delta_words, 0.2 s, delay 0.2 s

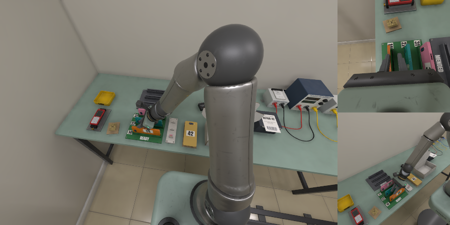R -155 612 367, -62 78 10, 15 0 99, 22. Camera 710, 0 81 59, 100 0 0

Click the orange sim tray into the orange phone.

R right 16 up 15 near 4 tipright 1 open 1
